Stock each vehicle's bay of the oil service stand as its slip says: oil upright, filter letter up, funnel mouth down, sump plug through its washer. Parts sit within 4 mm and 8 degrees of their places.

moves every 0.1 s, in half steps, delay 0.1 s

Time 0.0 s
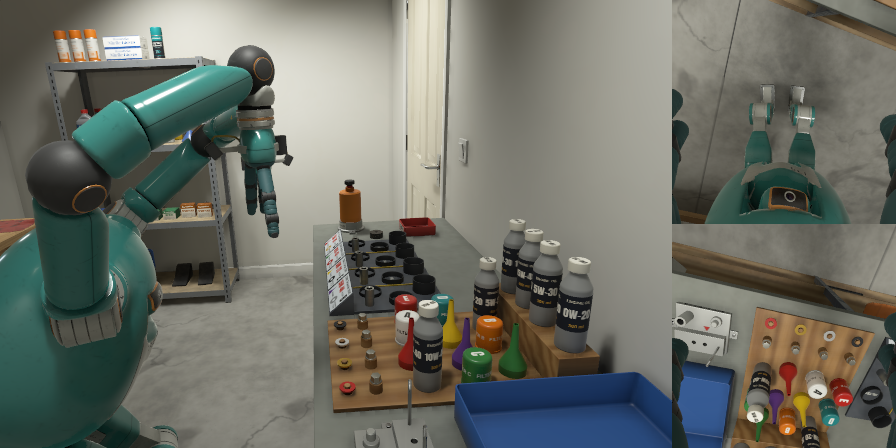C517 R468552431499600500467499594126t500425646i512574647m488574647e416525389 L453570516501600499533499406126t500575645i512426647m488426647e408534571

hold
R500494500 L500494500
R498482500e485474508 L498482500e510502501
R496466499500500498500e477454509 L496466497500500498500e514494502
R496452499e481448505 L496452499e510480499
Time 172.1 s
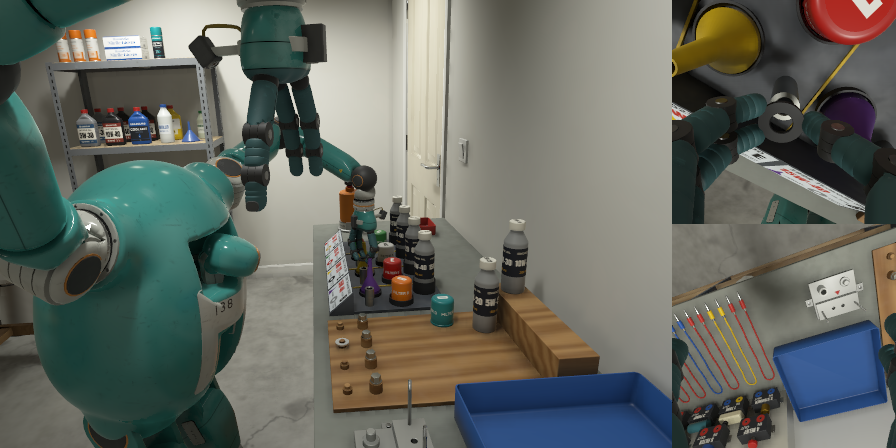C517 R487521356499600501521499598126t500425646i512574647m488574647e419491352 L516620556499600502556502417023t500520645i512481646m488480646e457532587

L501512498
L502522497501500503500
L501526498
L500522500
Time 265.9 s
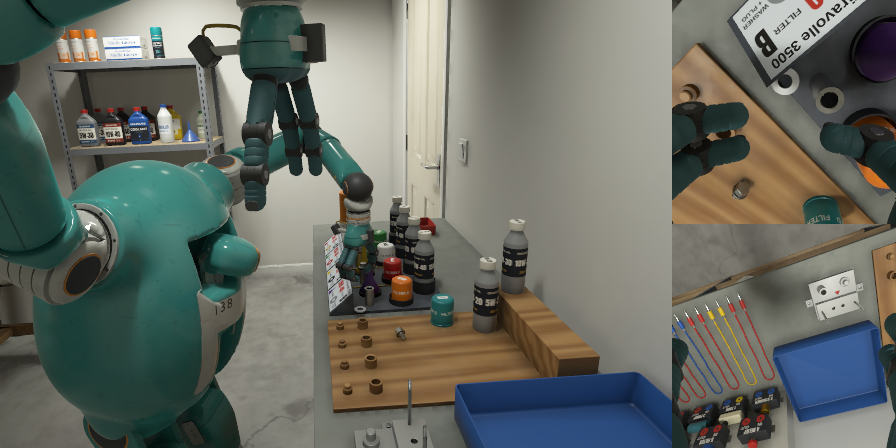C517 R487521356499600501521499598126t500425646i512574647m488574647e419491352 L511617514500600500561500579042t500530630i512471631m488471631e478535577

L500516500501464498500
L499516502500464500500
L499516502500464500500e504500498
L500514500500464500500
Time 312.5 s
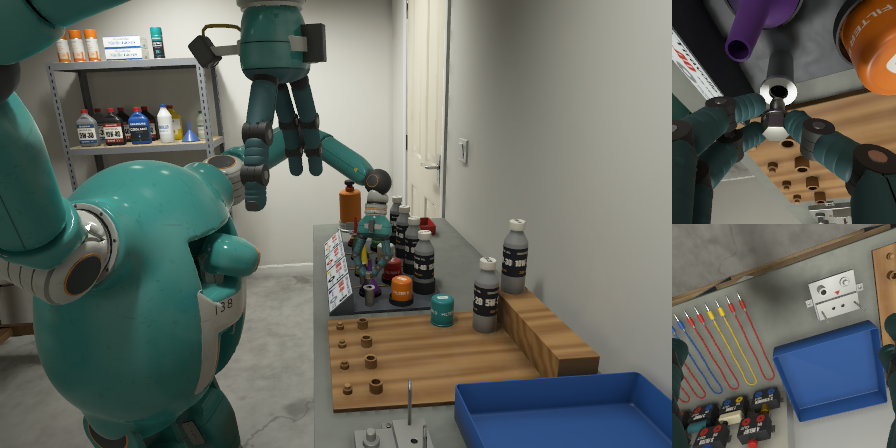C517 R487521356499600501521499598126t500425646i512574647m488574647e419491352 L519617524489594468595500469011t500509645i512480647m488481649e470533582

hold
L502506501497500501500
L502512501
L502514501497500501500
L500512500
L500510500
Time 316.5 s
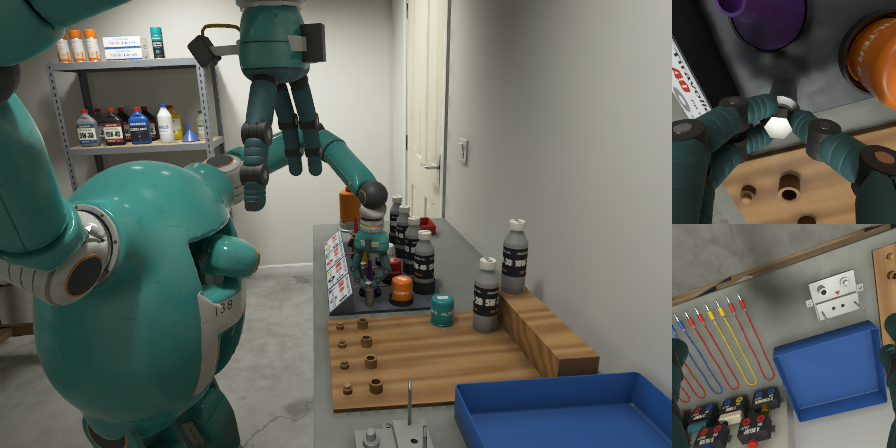C517 R487521356499600501521499598126t500425646i512574647m488574647e419492352 L518624522495600501595505469008t500513646i512488647m488486647e481534575

L499516502
Lm500509497
hold
L499508502
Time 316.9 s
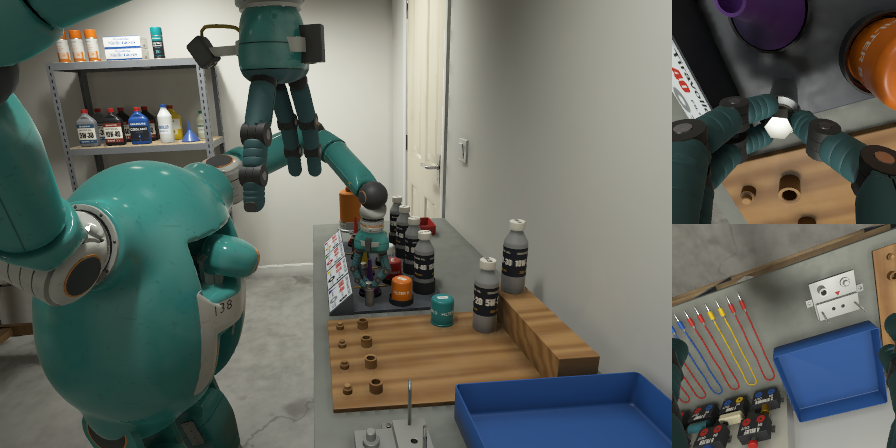C517 R487521356499600501521499598126t500425646i512574647m488574647e419492352 L518624522495600501595505469008t500513646i512488646m488486647e481534575

L499502502
L499500502
hold
hold
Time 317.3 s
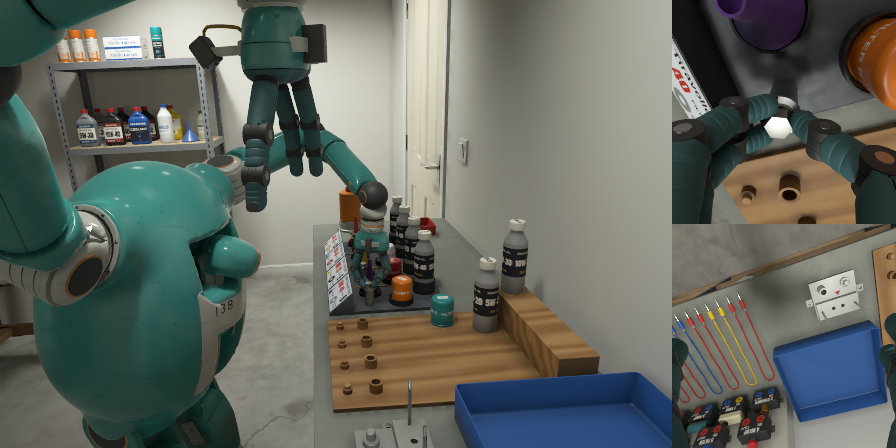C517 R487521356499600501521499598126t500425646i512574647m488574647e419492352 L518624522495600501595505469008t500513646i512488647m488486647e481534575

Lt500493497i500504498m500508498
Lt500494498i500503499m500506498
Lt500498499i500501499m500502499
Lt500501500i500499500m500499500
Lt500502500i500498500m500498500
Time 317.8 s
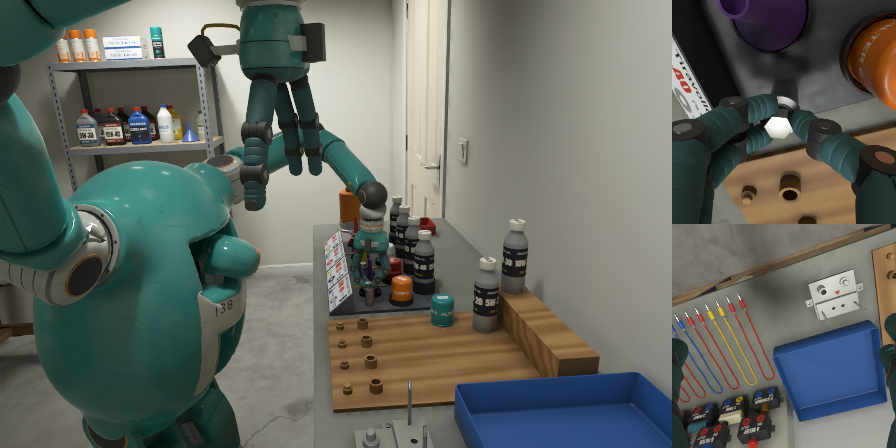C517 R487521356500600501521499598126t500425646i512574647m488574647e419492352 L518624522495600501595505470009t500513646i512488647m488485647e480534575

Lt500503500i500497500m500497500
Lt500504500i500496500m500495500
Lt500506500i500494500m500493500
hold
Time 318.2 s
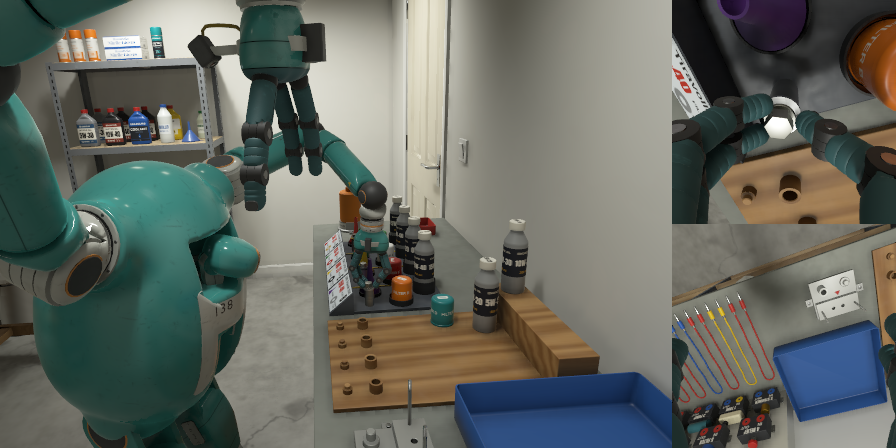C517 R487521356499600501521499598126t500425646i512574647m488574647e419492352 L518624522495600501595505470017t500517646i512484647m488481647e480534575

Lm500499499
hold
Lm500502500
L500490500
L500478500
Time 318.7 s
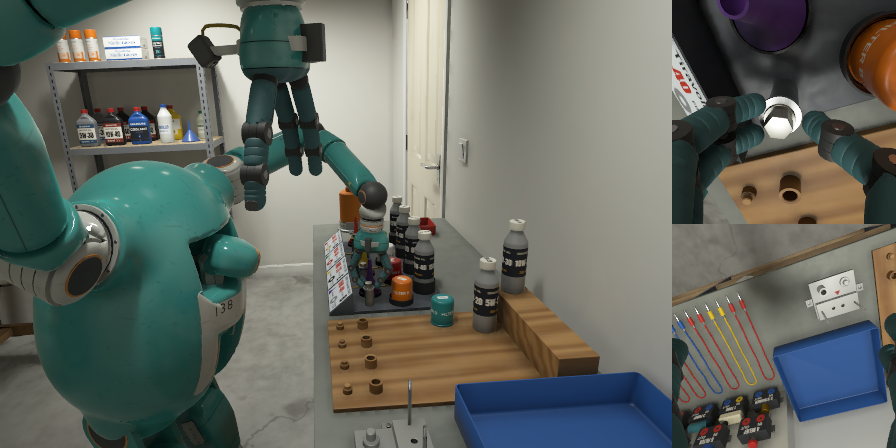C517 R487521356499600501521499598126t500425646i512574647m488574647e419492352 L518624522495600501595505470024t500521646i512480647m488479647e480534575

L500470500
L501472498
L503482499
hold
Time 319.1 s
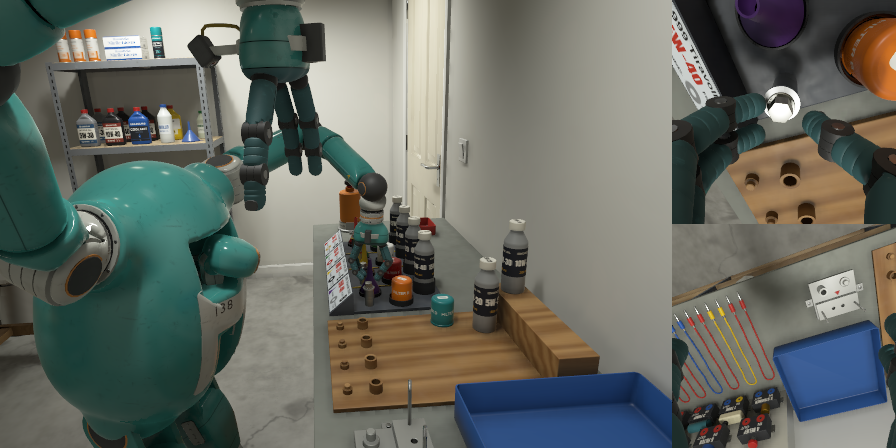C517 R487521356500600501521499598126t500425646i512574647m488574647e419492352 L518618522496600501595505469024t500521646i512480647m488480647e479532576

hold
hold
L500478500t500508500i500492500m500493500
L500452500t500516500i500484500m500484500
L501426503504502498500t500523499i500477500m500477500
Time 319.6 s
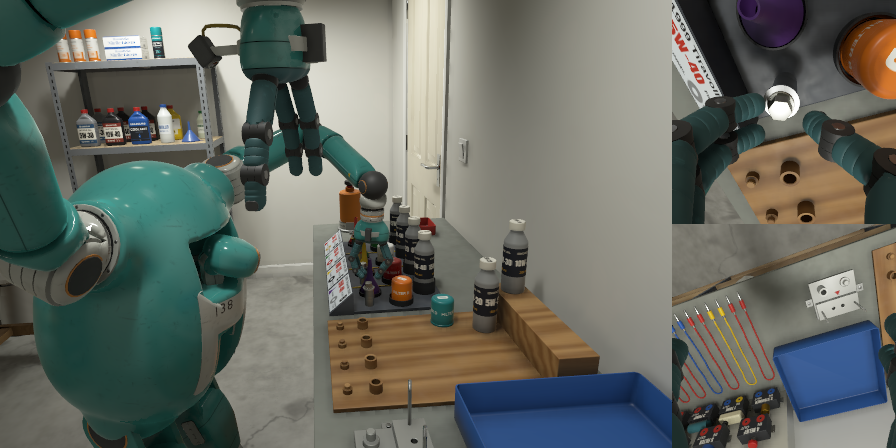C517 R487521356499600501521499598126t500425646i512574647m488574647e419492352 L518616522495600501595505470027t500523646i512478647m488479647e478531576

L503410507509504497500t500525499i500474500m500474500
L507404514516508494500t500527499i500473499m500473499e488466497
L512404522523512491500t500527500i500476500m500475500e493468493
L517410532526514489500t500520500i500477499m500477499
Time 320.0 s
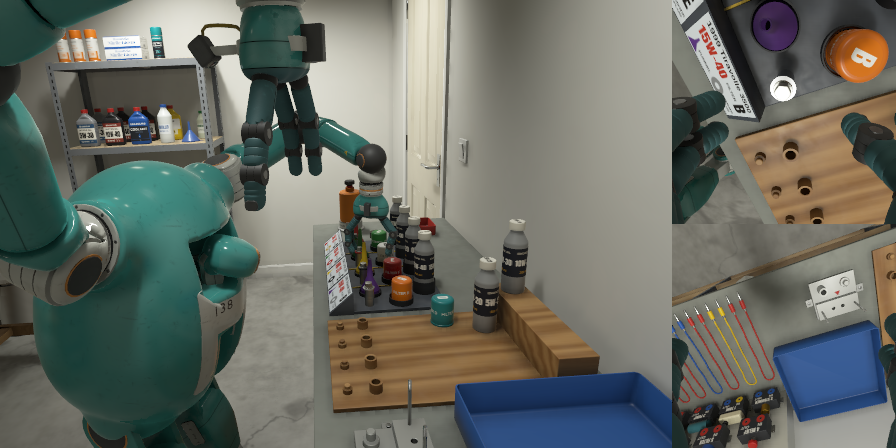C517 R487521356499600501521499598126t500425646i512574647m488574647e419492352 L519598524498600507594504467086t500552646i512449647m488449647e475526577

L521418545526512489500t500511500
L526420555528512487500t500506500
L528428563526512486500t500504500i500498500m500498500
L529432566526512486500
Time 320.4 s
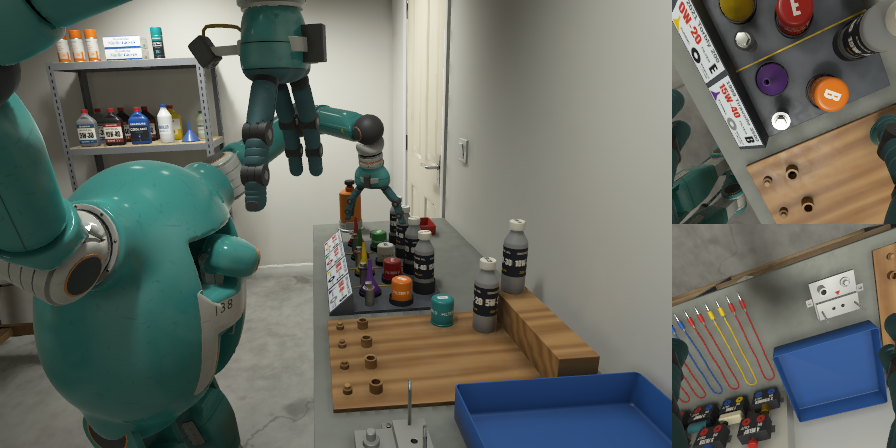C517 R487521356499600501521499598126t500425646i512574647m488574647e419492352 L523580533509596525591503458126t500573646i512427646m488427646e472522577

L530434567526512486500
L530436567526514486500
L530436567524514485500
L529438566523512484500
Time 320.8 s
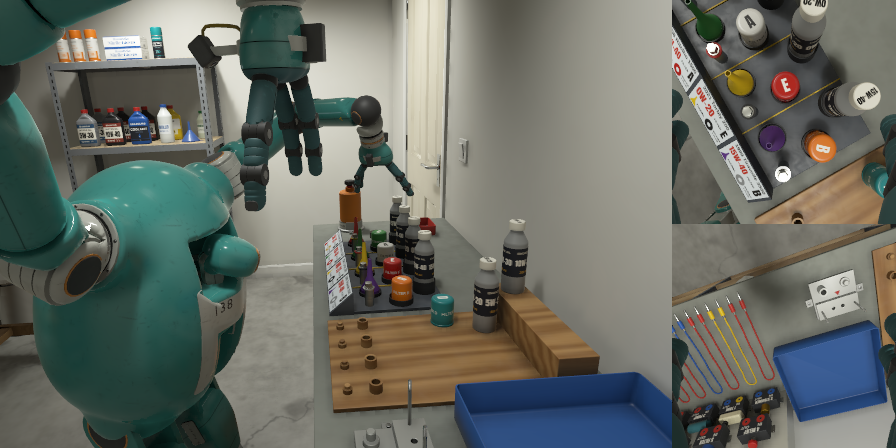C517 R487521356499600501521499598126t500425646i512574647m488574647e419492352 L530565548522588541587502450126t500575646i512426646m488426647e468521579

L526442560521510485500
L520454546518508488500
L515468531511506490500
L508484517506504494500
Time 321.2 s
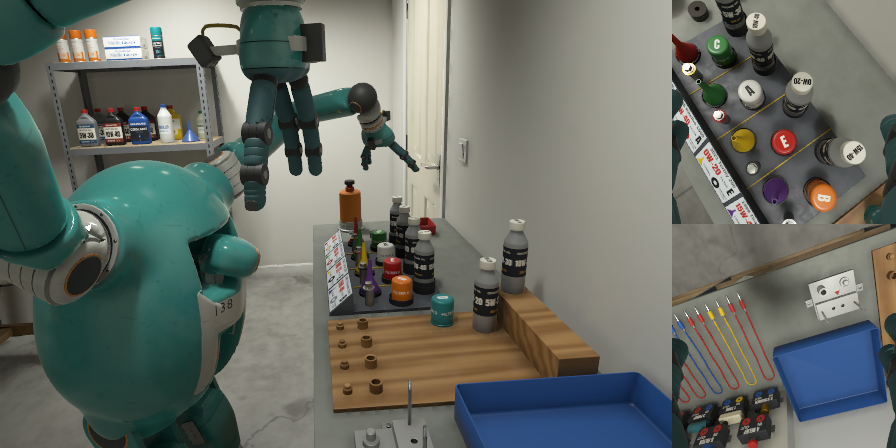C517 R487521356499600501521499598126t500425646i512574647m488574647e419492352 L535553561534579551583501444126t500575646i512426646m488426647e463522581

hold
hold
hold
hold
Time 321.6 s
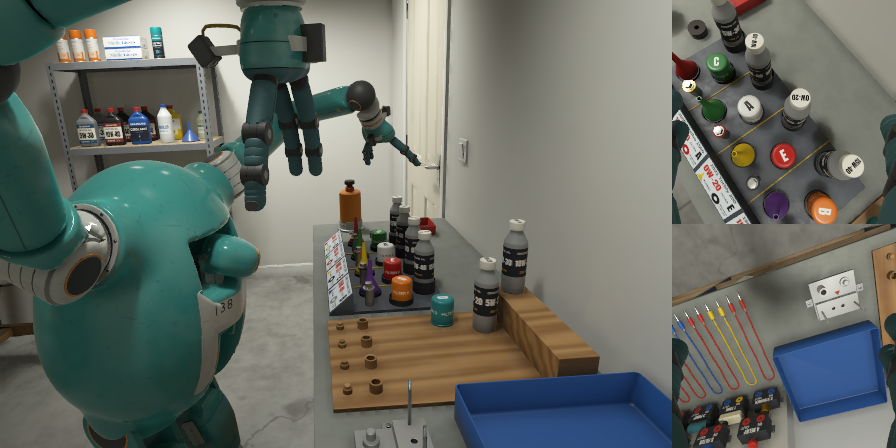C517 R487521356499600501521499598126t500425646i512574647m488574647e419492352 L537551563537576553582500442126t500575646i512426646m488426647e462522582

hold
hold
hold
hold
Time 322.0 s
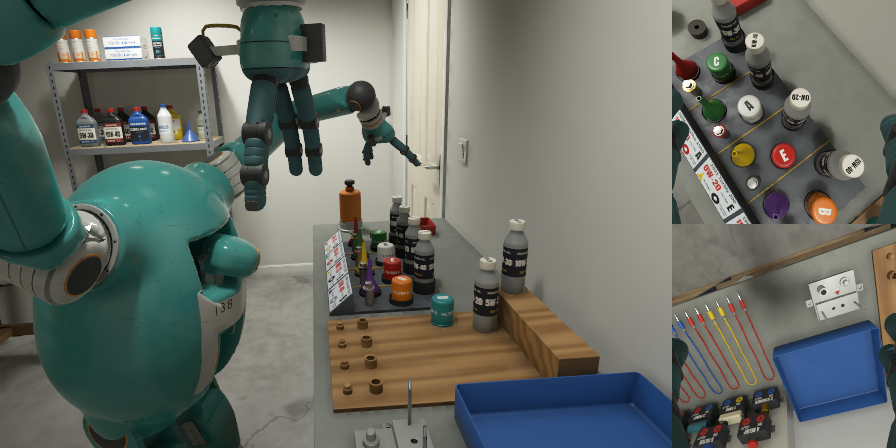C517 R487521356499600501521499598126t500425646i512574647m488574647e419492352 L536551563537576553582500442126t500575646i512426646m488426647e462522582

hold
hold
hold
hold
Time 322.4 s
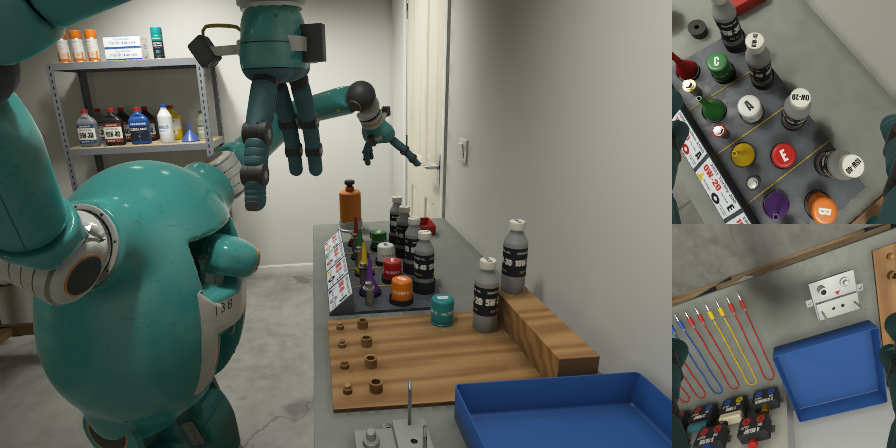C517 R487521356499600501521499598126t500425646i512574647m488574647e419492352 L536551563537576553582500442126t500575646i512426646m488426647e462522582

done
